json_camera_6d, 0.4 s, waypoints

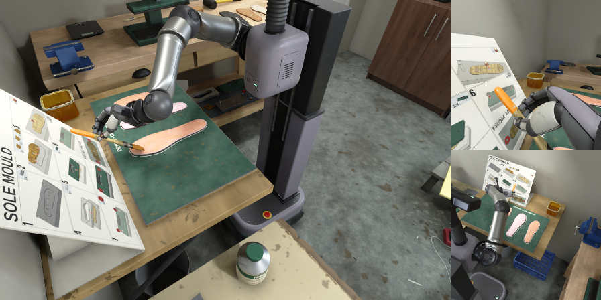R -338 -41 701, -65 73 18, -57 -64 52, 9, tips 12 27 104, 19 50 104, 5 47 105, -9 36 47. Base. Camera 597, 0 -70 -72
{"arm": {"position": [-0.338, -0.041, 0.701], "rotation": [-0.493, -0.236, -0.837, -0.573, -0.636, 0.517], "gripper": 0.009, "thumb": [0.012, 0.027, 0.104], "index": [0.019, 0.050, 0.104], "middle": [0.005, 0.047, 0.105], "ring": [-0.009, 0.036, 0.047]}, "base": [0.000, 0.000, 0.000]}

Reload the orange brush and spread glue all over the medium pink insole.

{"arm": {"position": [-0.338, -0.072, 0.672], "rotation": [-0.474, -0.253, -0.843, -0.572, -0.639, 0.514], "gripper": 0.000, "thumb": [0.012, 0.039, 0.100], "index": [0.019, 0.047, 0.104], "middle": [0.005, 0.041, 0.102], "ring": [-0.009, 0.035, 0.048]}, "base": [0.000, 0.000, 0.000]}
